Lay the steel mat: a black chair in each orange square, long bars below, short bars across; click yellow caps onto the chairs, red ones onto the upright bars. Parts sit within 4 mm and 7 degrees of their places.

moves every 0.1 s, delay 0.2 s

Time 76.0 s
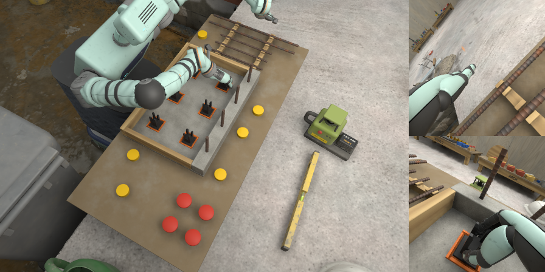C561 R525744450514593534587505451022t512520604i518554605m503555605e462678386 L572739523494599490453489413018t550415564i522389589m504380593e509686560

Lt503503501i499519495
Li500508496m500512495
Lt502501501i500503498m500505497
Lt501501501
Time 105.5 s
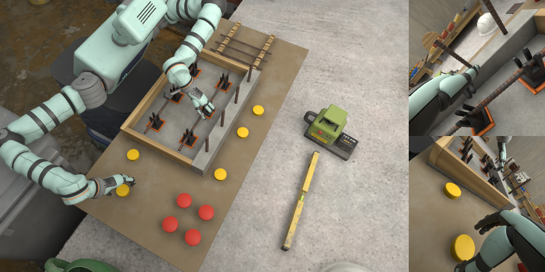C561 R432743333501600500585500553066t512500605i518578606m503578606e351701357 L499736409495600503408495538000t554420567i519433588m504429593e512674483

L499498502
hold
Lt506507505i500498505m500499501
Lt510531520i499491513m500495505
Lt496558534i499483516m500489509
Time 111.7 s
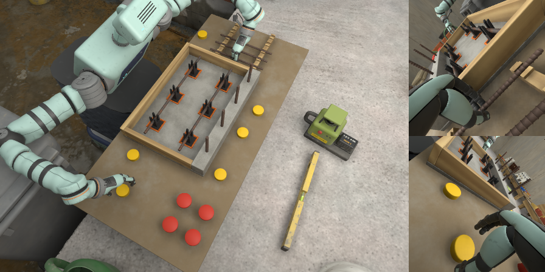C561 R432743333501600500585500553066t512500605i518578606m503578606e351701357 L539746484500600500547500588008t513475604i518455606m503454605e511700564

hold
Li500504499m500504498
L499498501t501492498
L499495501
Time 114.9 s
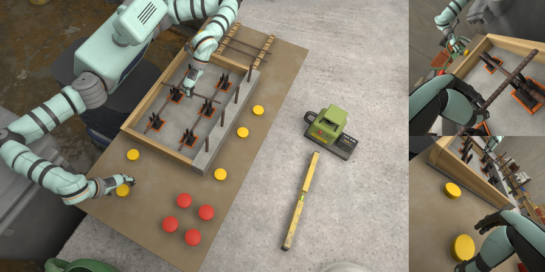C561 R432743333501600500585500553066t512500605i518578606m503578606e351701357 L490730425500600500548500588005t513472604i518454605m503455605e528695512

L500507501
L500510502
L500512501
L499510501
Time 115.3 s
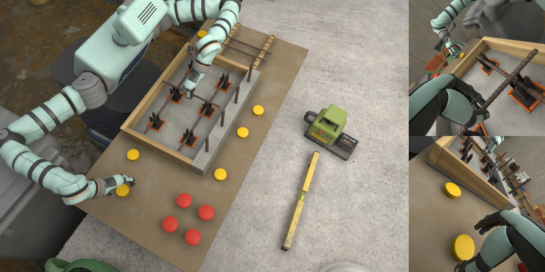C561 R432743333501600500585500553066t512500605i518578606m503578606e351701357 L490733425496600503553500585005t513472604i518454605m503455605e529698511

L499507501
L499504501
L500502501
L500501502
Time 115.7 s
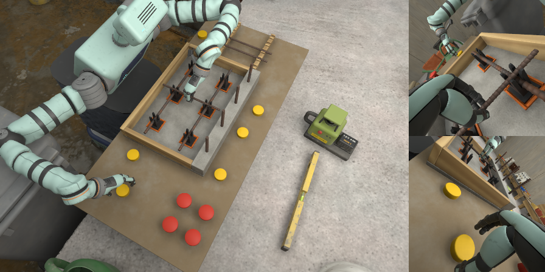C561 R432743333501600500585500553066t512500605i518578606m503578606e351701357 L490737425496600503553500585005t513472604i518454605m503455605e529701511

hold
hold
hold
L499498501t500496499i500502499m500502499
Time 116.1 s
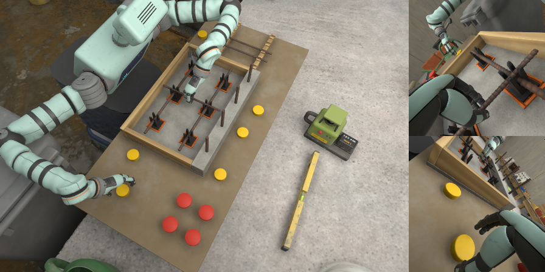C561 R432743333501600500585500553066t512500605i518578606m503578606e351701357 L490738425496600503553500585004t513472604i518454605m503455605e529701511

Lt500501500i500501500m500501500
L500497501i500499500m500499500
L500496501t500501500i500498500m500498500
L499494501t500502500i500497500m500497500
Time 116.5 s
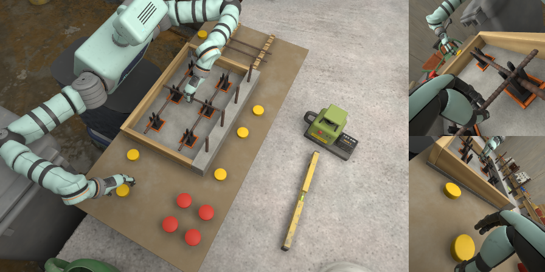C561 R432743333501600500585500553066t512500605i518578606m503578606e351701357 L490738425496600503553500585006t513473604i518454606m503455606e529701511

L500490502t500502500i500497500m500497500
L502485503t500508500i500490500m500488500
L504482506t500510500i500488500m500486500
L511481512501500499500t500507500
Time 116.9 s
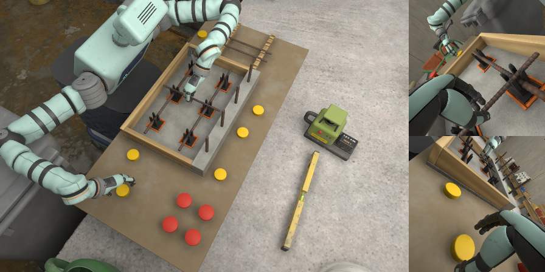C561 R432743333501600500585500553066t512500605i518578606m503578606e351701357 L491735425496600503553500585011t513475604i518451606m503452606e529699512

L520482519501499498500t500503500
L528485526502499498500e497491526
L533487532503499498500e496493529
L535490535503499497500
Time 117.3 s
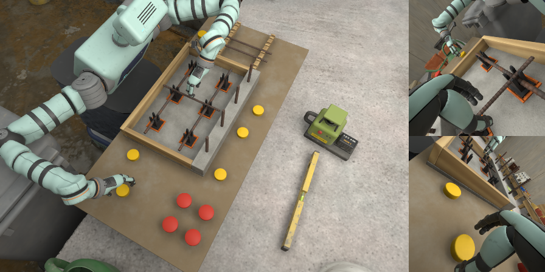C561 R432743333501600500585499553066t512500605i518578606m503578606e351701357 L497728431498600504552498585031t513483604i518440606m503439606e528695520

L536494536503499497500
L537498537503499497500
L536501538504499497500
L533503539504499497500
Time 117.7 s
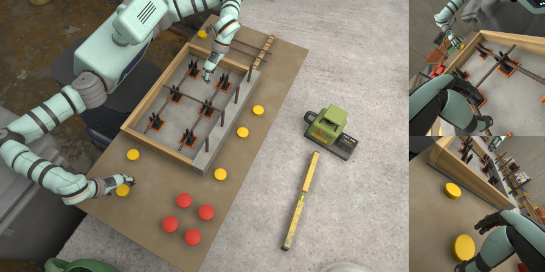C561 R432743333501600500585499553066t512500605i518578606m503578606e351701357 L513724446501600508551493586031t513483604i518439606m503438606e525694535

L532505541504499496500
L530507543504499496500
L528508543504499497500
L526509544503499497500
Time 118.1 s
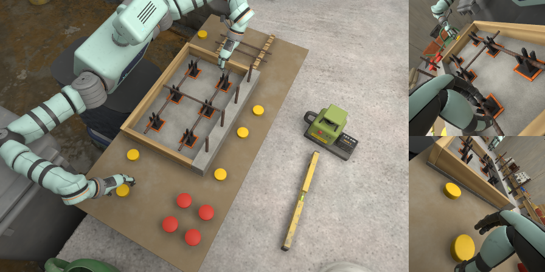C561 R432743333501600500585499553066t512500605i518578606m503578606e351701357 L528726464506599513549486586031t513483604i518439606m503438606e521695548

L525510545503499497500
L523510546503499498500
L522510546
L520510542
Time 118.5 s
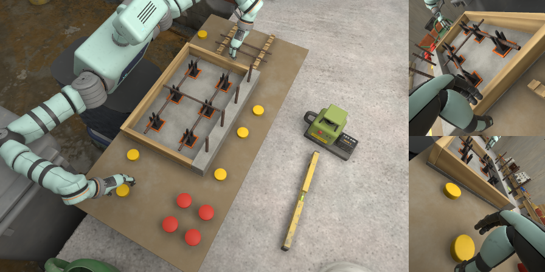C561 R432743333501600500585499553066t512500605i518578606m503578606e351701357 L540731484509598517547481586031t513483604i518439606m503438606e514696559

L518510538
L514509531
L510508524501500499500
L507506515
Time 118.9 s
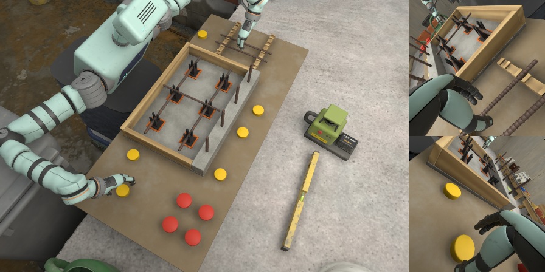C561 R432743333501600500585500553066t512500605i518578606m503578606e351701357 L549736501510598517546480586031t513483604i518439606m503438606e508696566

L503504508
L501502504
hold
hold
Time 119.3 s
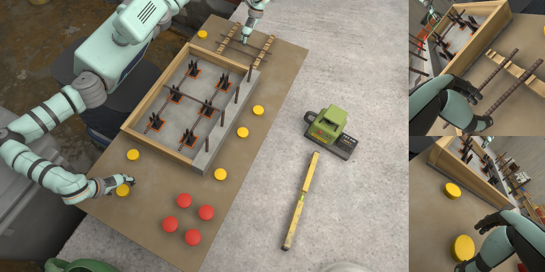C561 R432743333501600500585500553066t512500605i518578606m503578606e351701357 L551739507510598518546479586031t513483604i518439606m503438606e507696567

hold
hold
L499499500
L498499500
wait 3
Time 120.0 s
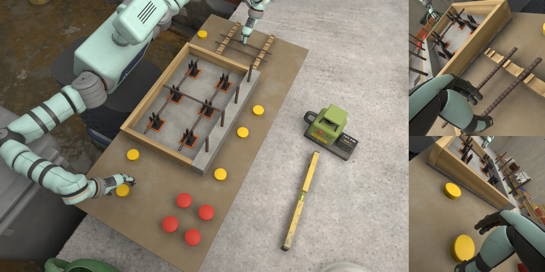C561 R432743333501600500585500553066t512500605i518578606m503578606e351701357 L551739507510598518546479586031t513483604i518439606m503438606e507696567

L500503500t500495500i499506500m501506500
L500507501
L499511501t500495500i500506500m500506500
L499513501t500495500i500507500m500506500
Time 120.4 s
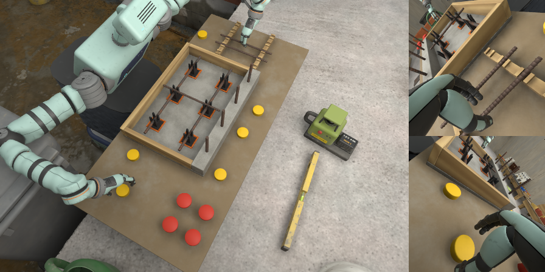C561 R432743333501600500585500553066t512500605i518578606m503578606e351701357 L551741507510598518546479586025t513480604i518443606m504442606e507696567

L499510501t500496500i500506500m500506500
L499505501t500496500i500507500m500506500
L499502500t500496500i500507499m500506499
Lt500496500i500507499m500506499
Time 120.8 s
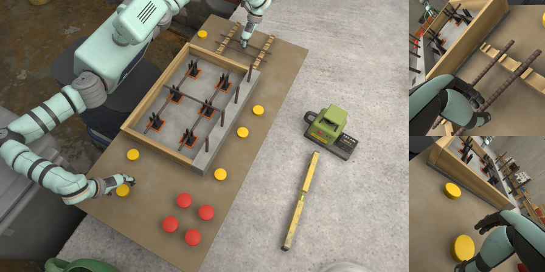C561 R432743333501600500585500553066t512500605i518578606m503578606e351701357 L551746507510598518546479586013t513475605i518450606m504449606e507697568

Lt500495500i500506500m500506500
L500498501t499500500i500501500m500505500
Lt500498499i500502499m500500499
Lt500493498i499504498m500501499
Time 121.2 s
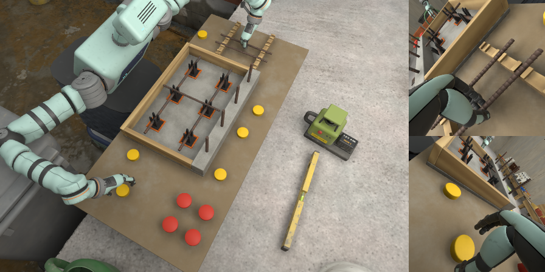C561 R432743333501600500585500553066t512500605i518578606m503578606e351701357 L551746507510598518546479586006t513474605i518455606m503454606e507697567

Lt501489497i499506497m500501498
Lm500502499
Li500506498m500503499
Lt501492498m500503499
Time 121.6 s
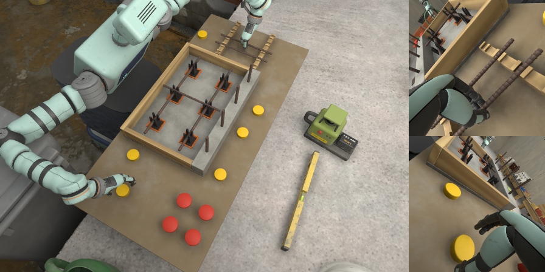C561 R432743333501600500585500553066t512500605i518578606m503578606e351701357 L551746507510598518546479586005t513472604i517455605m503454605e507697567

Li500507498
hold
L499494501
L499490500
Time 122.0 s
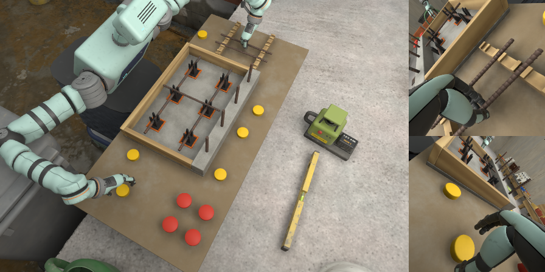C561 R432743333501600500585500553066t512500605i518578606m503578606e351701357 L551746507510598518546479586005t513472605i518455606m503454605e507697567

L498485499
L496481498
L492482492
L486485483e504496494
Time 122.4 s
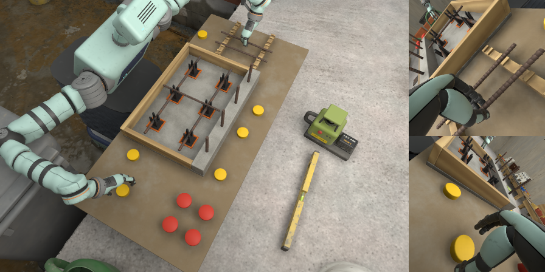C561 R432743333501600500585500553066t512500605i518578606m503578606e351701357 L551741507510598518546479586005t513472605i518455606m503454605e507696567

L479487474500499501500
L474487468
L471485466500500500500
L468482464
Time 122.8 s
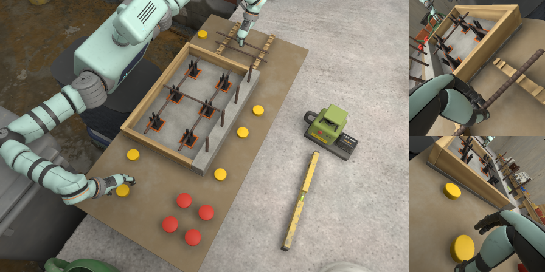C561 R432743333501600500585500553066t512500605i518578606m503578606e351701357 L543735496510598519546479586005t513472605i518455606m503454605e509695565

L466482464
L466484464
L465489464
L464494464
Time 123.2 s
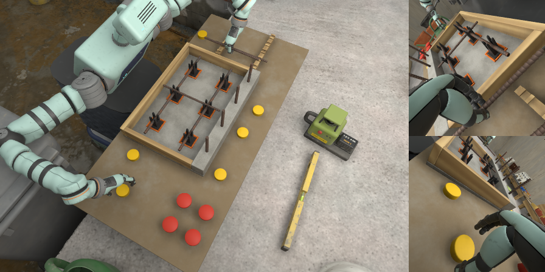C561 R432743333501600500585500553066t512500605i518578606m503578606e351701357 L528728480510598519546478586005t513472605i518455606m503454605e514694558

L466498467e515498472
L470500470e513497472
L475501475
L481503481
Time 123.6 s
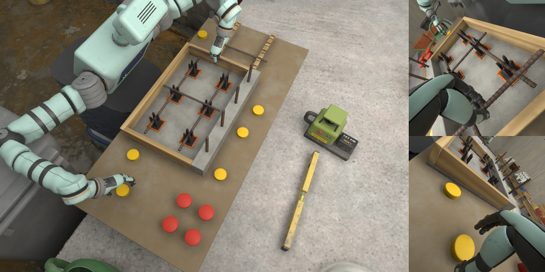C561 R432743333501600500585500553066t512500605i518578606m503578606e351701357 L514727464510598519546478586005t513472605i518455606m503454605e520693547

L488503489
L493503495
L497502499
hold
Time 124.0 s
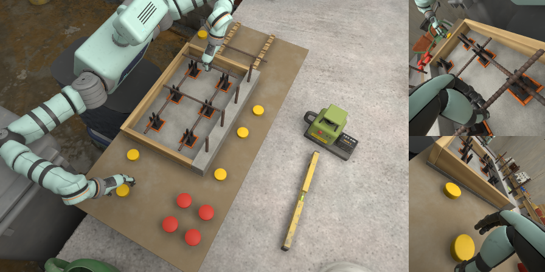C561 R432743333501600500585500553066t512500605i518578606m503578606e351701357 L508729458510598519546479586005t513472605i518455606m503454605e523693541

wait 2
L499498501
L499499501
L499502501
L499506500500499500500
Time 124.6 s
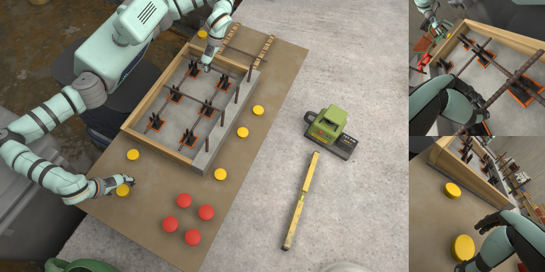C561 R432743333501600500585500553066t512500605i518578606m503578606e351701357 L508730458510598519546479586005t513472605i518455606m503454605e523693541

L499510500
L499512501
L500510501
L500508501
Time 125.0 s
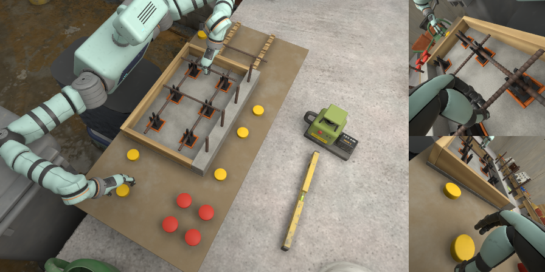C561 R432743333501600500585500553066t512500605i518578606m503578606e351701357 L508735458510598519545479587005t513472605i518455606m503454605e524695541

L499505501
L499502501
hold
hold
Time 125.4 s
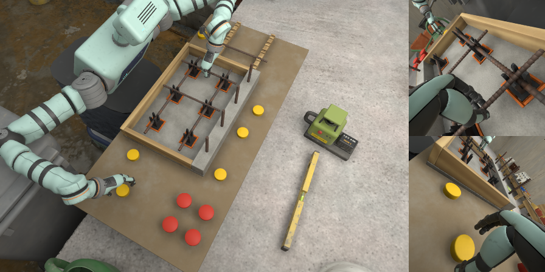C561 R432743333501600500585500553066t512500605i518578606m503578606e351701357 L508738458510598519545479587005t513472605i518455606m503454605e524697541

L500499502
hold
Lt500494498i499505498
L499498501t500498499i500502499m500501499
L499497501t500501500i500499500m500499500
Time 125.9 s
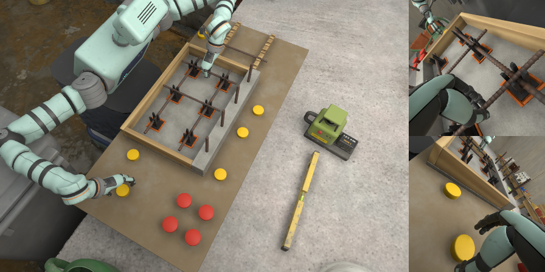C561 R432743333501600500585500553066t512500605i518578606m503578606e351701357 L508738458510598519545479587005t513472605i518455606m503454605e524697541

Lt500501500i500498500m500498500
L500497501t500502500i500498500m500498500
L500494501t500502500i500498500m500497500
L499491501t500505500i500493500m500493500
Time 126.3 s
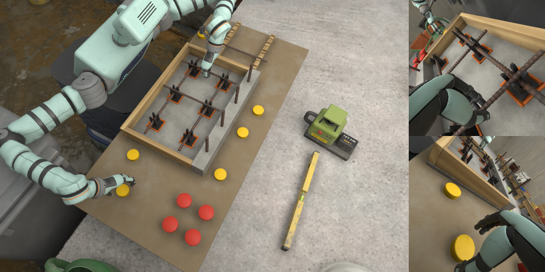C561 R432743333501600500585500553066t512500605i518578606m503578606e351701357 L508738458510598519545479587008t513474605i518453606m503453605e524697541

L500486502t500510500i500487500m500488500
L504482505t500508500i500487500m500489500
L510482512t500504500
L517483519
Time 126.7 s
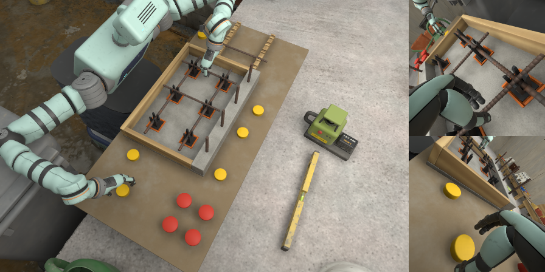C561 R432743333501600500585500553066t512500605i518578606m503578606e351701357 L508733458510598519545479587023t512480605i518445606m503444605e523694542

L525487526i500499500
L532492531
L535497534
L536501535
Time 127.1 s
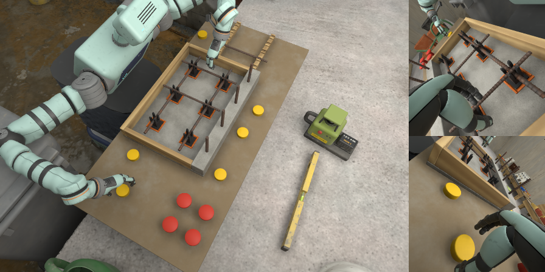C561 R432743333501600500585499553066t512500605i518578606m503578606e351701357 L517727467509598518545479587031t512483605i518439606m503439605e518694551

L535506536
L534511536
L530514533501501499500
L526515528
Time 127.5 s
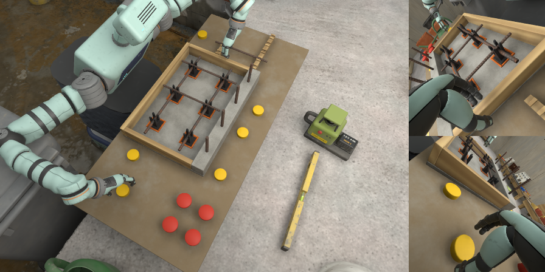C561 R432743333501600500585499553066t512500605i518578606m503578606e351701357 L533729483509598518545480587031t512483605i518439606m503439605e513695560

L519515522
L513514517
L507510510500500500500
L503507505
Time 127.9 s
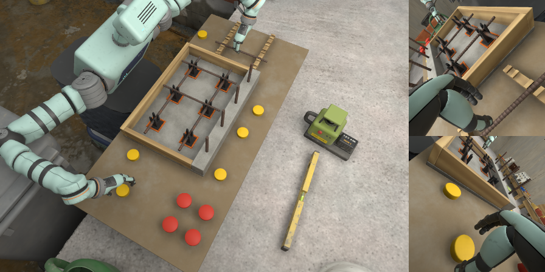C561 R432743333501600500585500553066t512500605i518578606m503578606e351701357 L543736494510598518546479586031t512483605i518439606m503439605e510696564

hold
hold
hold
L499503500t500494500i500507500m500505500
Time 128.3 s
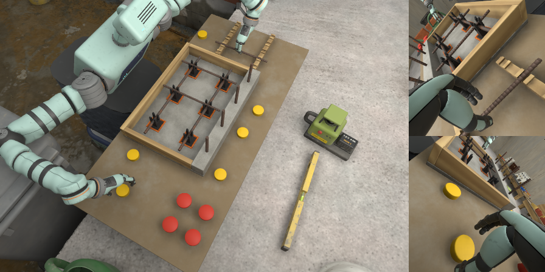C561 R432743333501600500585500553066t512500605i518578606m503578606e351701357 L545739496510598518546479586031t512483605i518439606m503439605e510697564

L499508501
L500511501t500494500i500507500m500505500
L500512501t500495500i500507500m500505500e502501498
L499510501t500495500i500507500m500505500e502501498
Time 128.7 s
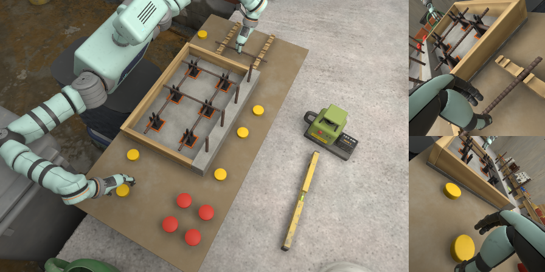C561 R432743333501600500585500553066t512500605i518578606m503578606e351701357 L545742496510598518546479586022t513478605i518444606m503443605e510697564

L499505500t500495500i500507500m500505500e502501498
L499502500500501499500t500495500i500507500m500505500
Lt500494500i500507500m500505500
L499499501500500500500t500499500i500505499m500506500
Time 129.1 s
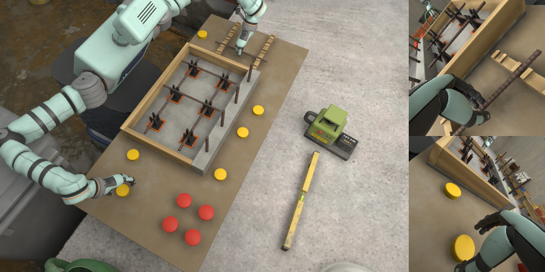C561 R432743333501600500585500553066t512500605i518578606m503578606e351701357 L545746496510598518546479586010t513473605i518451606m503448605e510697564

Li499502499m500506500
Li499502499m500506500
Lt501491498i499506498m500501499
Lt501486496i499508497
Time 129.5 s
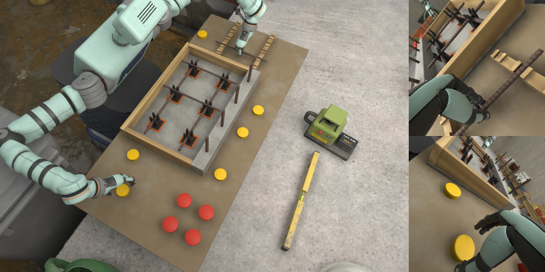C561 R432743333501600500585500553066t512500605i518578606m503578606e351701357 L545746496510598518546479586006t512474606i518455606m503454606e510697564

Lt501485496i500508497m501501498
Lt501487496
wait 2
L499498501
L499494501
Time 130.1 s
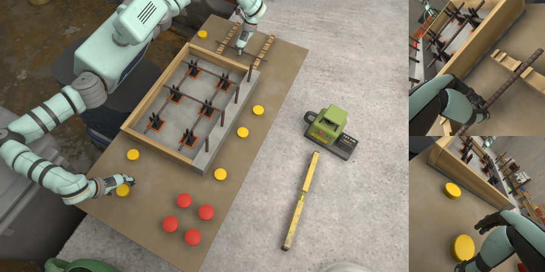C561 R432743333501600500585500553066t512500605i518578606m503578606e351701357 L545746496510598519546479586004t513473605i519456606m504454605e510697564

L499489501
L498483500
L496477497
L489475490
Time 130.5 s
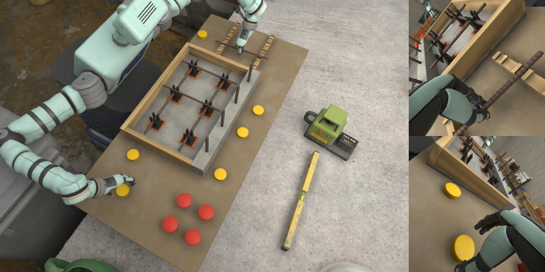C561 R432743333501600500585500553066t512500605i518578606m503578606e351701357 L545742496510598518546479586004t512473605i519457606m504454605e510696564

L481476482t504487496i499505498
L473478474
L467480468
L464484465
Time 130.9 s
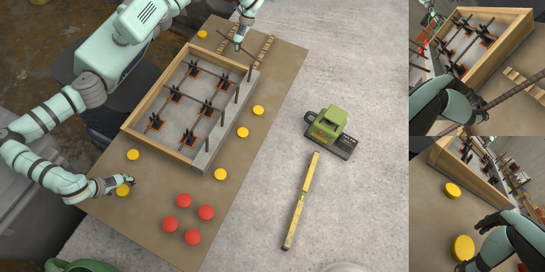C561 R432743333501600500585500553066t512500605i518578606m503578606e351701357 L537732488510598519546479586005t511473605i519458605m504453606e511695562

L463487464
L463488463e515494473
L462489463e516494469
L462490462t505486496m500503498e516495465
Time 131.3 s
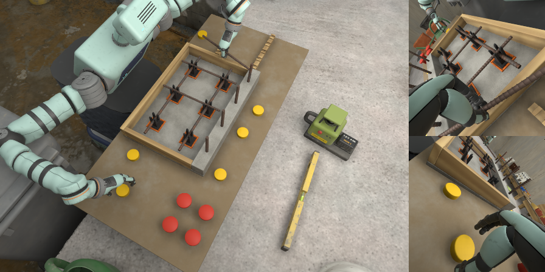C561 R432743333501600500585500553066t512500605i518578606m503578606e351701357 L522727472511598519546478586005t511473605i519458605m504453605e517693552

L463491462
L463492461
L464492460
L466493459
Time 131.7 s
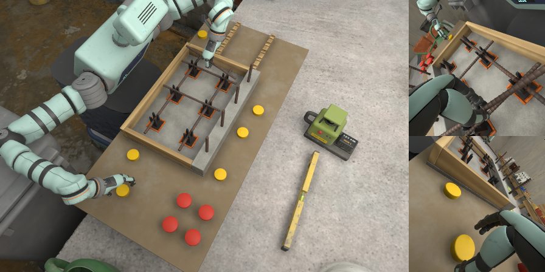C561 R432743333501600500585500553066t512500605i518578606m503578606e351701357 L505723454511598519546478586004t512473605i519458605m504454605e524690535

L468495458
L469496456
L471497455
L474499454
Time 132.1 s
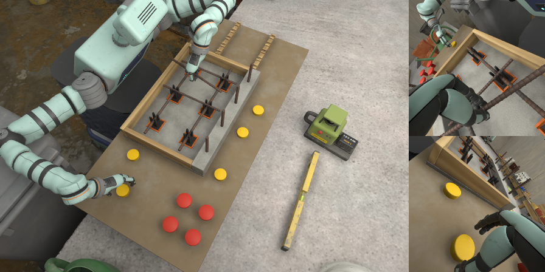C561 R432743333501600500585500553066t512500605i518578606m503578606e351701357 L491721435510598519546478586005t512473605i519458605m504454605e525686513

L476500453
L478502452
L479504452
L482506454
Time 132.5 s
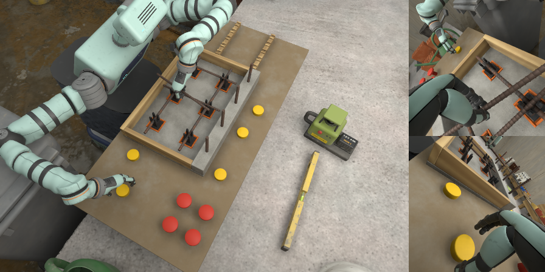C561 R432743333501600500585500553066t512500605i518578606m503578606e351701357 L480722414510598520547478586005t512473605i519458605m504454605e520684490

L485508459
L488510468
L492511477e488508479
L496510487
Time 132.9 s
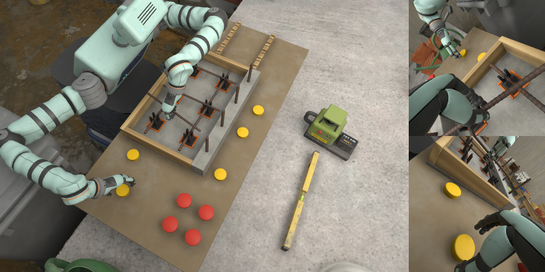C561 R432743333501600500585500553066t512500605i518578606m503578606e351701357 L473726396510598520547478586005t512473605i519458605m504454605e512686473

L499508495
L500504499
L500500500
hold
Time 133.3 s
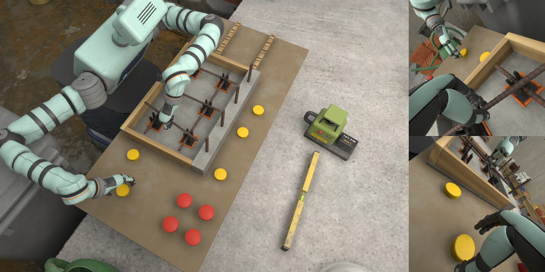C561 R432743333501600500585500553066t512500605i518578606m503578606e351701357 L472730392510598519547479586005t512473605i519458605m504454605e510688469

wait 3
L500498502
L501498503
hold
hold
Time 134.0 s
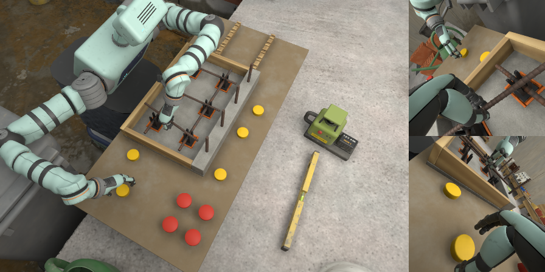C561 R432743333501600500585500553066t512500605i518578606m503578606e351701357 L472730392510598519547479586005t512473605i519458606m504454605e511688470

L499498501
hold
R501497501 L499497501500499500500
R504496502500501500500 L499496501500498500500
R510493502500503500500 L500496501500497500500
